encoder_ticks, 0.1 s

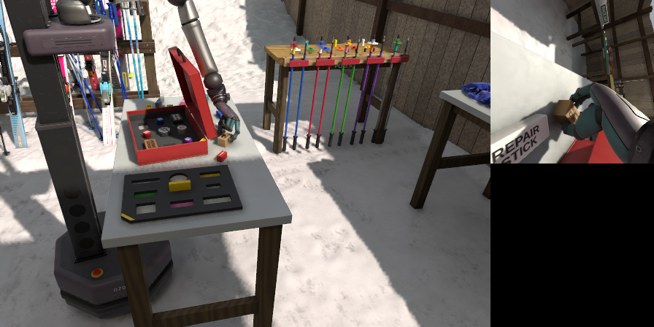R joints -10 94 -19 73 120 -32 -73, 511 -181 809, -39 -32 -86, 64 -77 0, 35, tips 15 21 125, 24 71 125, 6 71 126, -10 40 66, -21 39 60. Torso joints 925. Base. Camera 83 -1382 1471, 34 78 -52, 92 -38 3
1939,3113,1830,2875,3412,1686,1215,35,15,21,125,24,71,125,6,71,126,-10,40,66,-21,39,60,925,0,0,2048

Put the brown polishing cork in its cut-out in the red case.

1939,3114,1830,2874,3412,1686,1215,18,16,42,119,23,62,122,6,61,122,-10,40,63,-20,39,57,925,0,0,2048
